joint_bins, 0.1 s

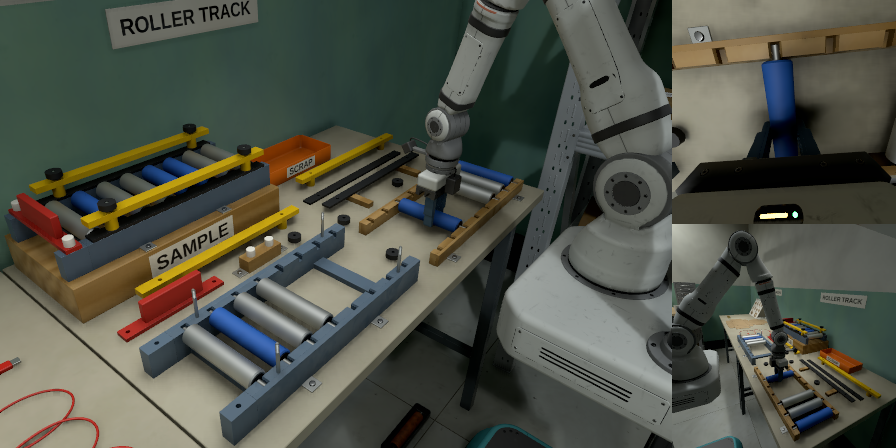R joints 10 32 131 1 17 -13, 444 -67 21, 0 0 -100, 4 -100 0, 33. Torso joints 539. Base. Camera -51 850 622, 55 -65 -52, -75 -66 2

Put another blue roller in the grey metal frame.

128 124 128 128 132 128 55 128 128 128 128
